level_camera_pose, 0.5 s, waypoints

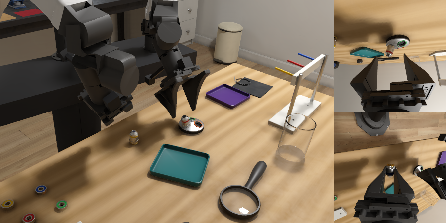R -124 411 668, 20 92 35, 75 -37 55, 21. L 67 452 749, 45 71 -55, 74 4 67, 71. Camera 510, 3 52 85, 100 -6 0
R469603417520592535575463555021 L517613437545571445574504567071

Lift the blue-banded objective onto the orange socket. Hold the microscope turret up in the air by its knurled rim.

R469603417520592535575463555011 L520613437555572458557504582075
